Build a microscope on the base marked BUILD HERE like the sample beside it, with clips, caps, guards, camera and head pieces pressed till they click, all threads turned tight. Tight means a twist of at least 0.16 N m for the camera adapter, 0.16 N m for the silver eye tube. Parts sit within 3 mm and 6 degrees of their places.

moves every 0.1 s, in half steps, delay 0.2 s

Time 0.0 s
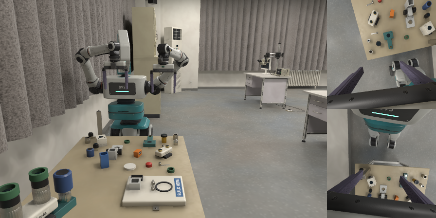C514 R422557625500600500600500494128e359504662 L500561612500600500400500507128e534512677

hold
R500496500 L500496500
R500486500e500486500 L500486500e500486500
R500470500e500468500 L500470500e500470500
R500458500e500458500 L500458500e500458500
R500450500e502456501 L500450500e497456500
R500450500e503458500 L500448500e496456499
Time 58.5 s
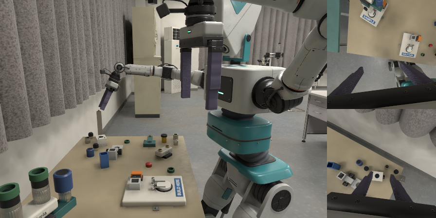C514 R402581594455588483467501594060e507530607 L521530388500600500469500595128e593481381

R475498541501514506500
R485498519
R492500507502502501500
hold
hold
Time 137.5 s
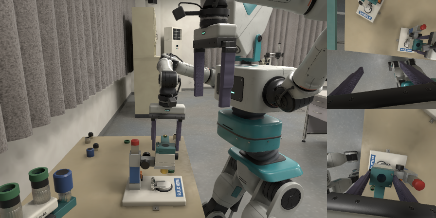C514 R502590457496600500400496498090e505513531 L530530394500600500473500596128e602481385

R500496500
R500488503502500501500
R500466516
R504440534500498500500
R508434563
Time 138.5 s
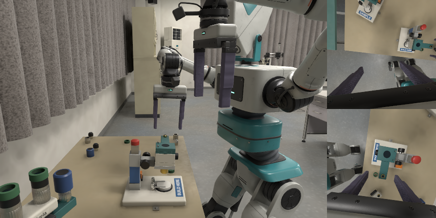C514 R505575479495600500400495495090e504504551 L530530394500600500473500596128e602481385

R516504623503494497500e524508620
R518508625503494497500e533518622
R517522622503496497500
R516542618501496498500
R515560612503496497500
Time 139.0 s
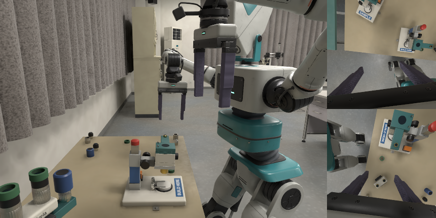C514 R510576513497600500401497490090e509506585 L530530394500600500473500596128e602481385

R514570607503496497500
R514576604501496498500
R514578601501496498500
R514578601501496498500
R514576601501496498500
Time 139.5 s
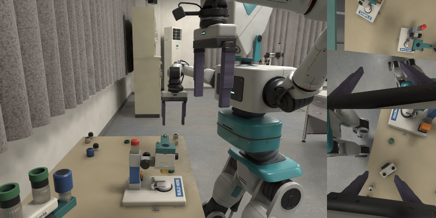C514 R514594543498600499401498486090e526523615 L530530394500600500473500596128e602481385

R514576601503496500500
R512576600503496500500
R513568590501496498500e602530523
R511556576501496498500e582526512
R505538551e552516506
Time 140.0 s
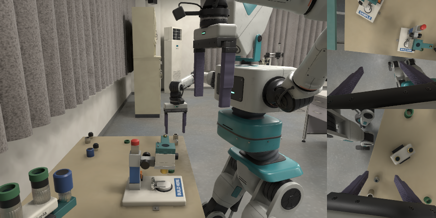C514 R518617573500600499402500482090e563539632 L530530394500600500473500596128e602481385

R501520527e522502502
R501508511
hold
hold
hold
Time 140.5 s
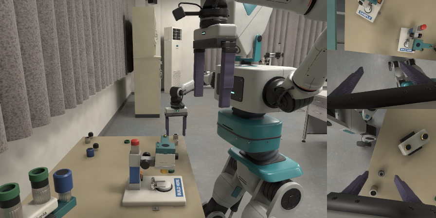C514 R519622580500600500402500481090e570541633 L530530394500600500473500596128e602481385

R500512500500500500460
R500528500500500500460
R500546500500500500460
R500556500
R500544500
R500524500500500500472
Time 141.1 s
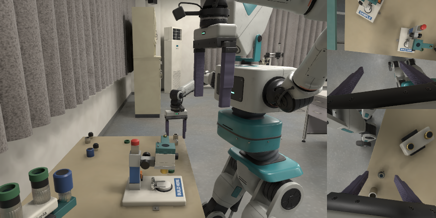C514 R519630580500600500402500481084e566540633 L530530394500600500473500596128e602481385

hold
R500502500
hold
hold
hold
hold
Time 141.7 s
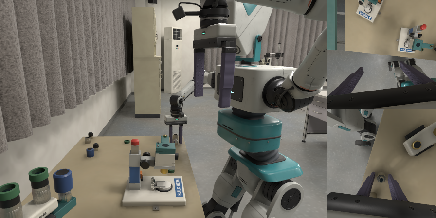C514 R519635580500600500402500481045e564539633 L530530394500600500473500596128e602481385

R500500500500500500460
R500500500500500500460
R500500500500500500460
hold
R500500500500500500461
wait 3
R500494497500496500500
R499484489500492500500
R494464469500480500500
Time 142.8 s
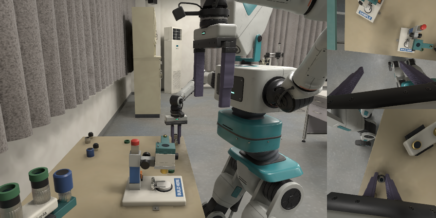C514 R519635580500600500402500480026e564539633 L530530394500600500473500596128e602481385

R490436443500462500500
R489418422501446498500
R486414409501436498500
R485414403501432498500
R485416403501432498500
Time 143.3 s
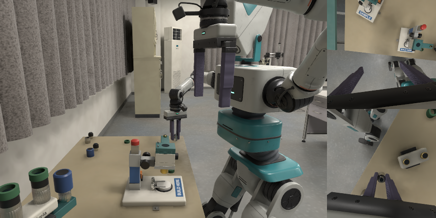C514 R516619566500600501414501448026e549536629 L530530394500600500473500596128e602481385

R485416403500434500500
R484416402500434500500
R484416402501434498500e414438415
R484416402500432500500e429436410
R483420399500430500500e440442406
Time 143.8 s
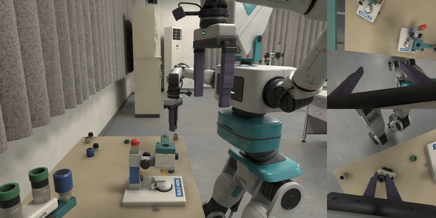C514 R512596539499600503463502407026e520522609 L530530395500600500473500596128e602481385

R483426397500428500500e449448400
R482440391502424501500
R482462383500420503500
R480482378499418502500
R478496380499416502500
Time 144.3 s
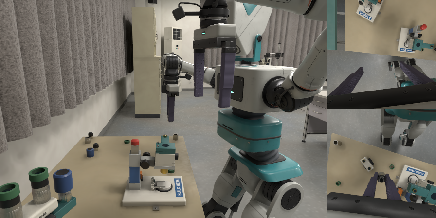C514 R507576510497600503532504405026e506510580 L530530394500600500473500596128e602481385

R481508393497426503500e483508407
R485522416497442503500e491510428
R490526443497460503500
R491522470499478502500
R494516488499490502500
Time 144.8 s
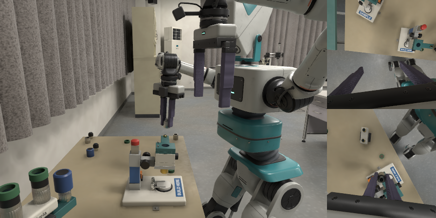C514 R503577482495600501584504445026e501512556 L530530394500600500473500596128e602481385

hold
hold
hold
hold
R499504502
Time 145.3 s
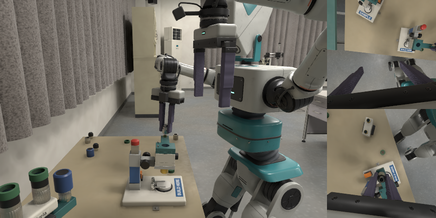C514 R502580479494600500587505452026e501513554 L530530394500600500473500596128e602481385

R499506502
R500508500
R500508500
R500510500
R500510500
R500510500
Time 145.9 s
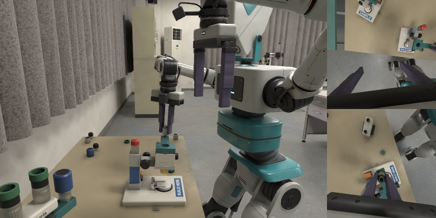C514 R502582479494600500587505451026e500515555 L530530394500600500473500596128e602481385

R500508500
hold
hold
R500504500498514499500
R500504500498532499500
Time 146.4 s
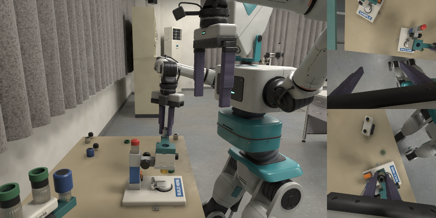C514 R502583480494600499587505451026e500515555 L530530395500600500473500596128e602481385

R500504500498562499500
R500504500496592499500
R500506500496608499500e504486498
R500506500496612499500
R500506500496612499500
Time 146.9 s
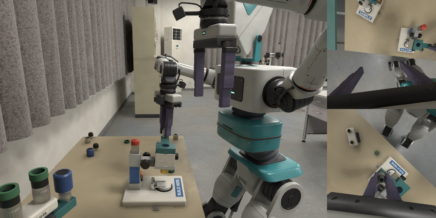C514 R502583480494600500548502413026e500514555 L530530395500600500473500596128e602481385

R500506500496614499500
R500506500496614499500e507480495
R500506500496614499500
R500506500496614499500
R498506499496614499500
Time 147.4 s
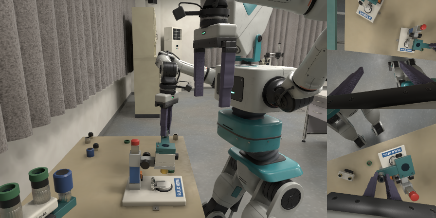C514 R502583480495600500438497421026e502508554 L530530395500600500473500596128e602481385

R498506499496614499500e508480496
R498506499496614499500
R498506499496614499500
R498506499493614499500
R498506499494614501500e512474494
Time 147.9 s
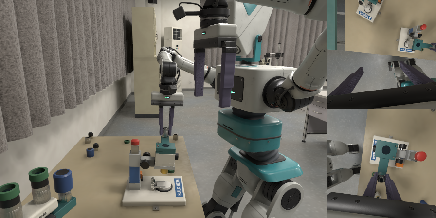C514 R502583480495600500400495506026e504504554 L530530395500600500473500596128e602481385

R498504499496614499500
R498504499494614501500
R498504499494614501500
R498504499494612501500e518472491
R498502499494612501500
